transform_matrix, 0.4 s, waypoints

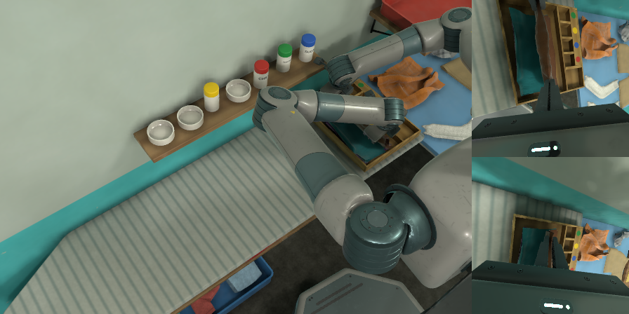R 644 -202 95, 25 -38 -89, 10 -91 41, 9. L 452 -224 94, 26 -38 -89, 10 -90 41, 2. Base. Camera -123 665 1312, 49 -29 -82, -50 -87 2
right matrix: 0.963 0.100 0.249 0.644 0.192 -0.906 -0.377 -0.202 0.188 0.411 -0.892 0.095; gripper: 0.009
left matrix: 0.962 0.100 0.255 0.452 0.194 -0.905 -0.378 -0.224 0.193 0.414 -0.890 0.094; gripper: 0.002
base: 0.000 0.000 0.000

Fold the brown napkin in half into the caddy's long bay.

right matrix: 0.962 0.098 0.253 0.641 0.197 -0.894 -0.402 -0.182 0.187 0.437 -0.880 0.076; gripper: 0.004
left matrix: 0.962 0.099 0.255 0.449 0.200 -0.892 -0.405 -0.204 0.188 0.440 -0.878 0.076; gripper: 0.005
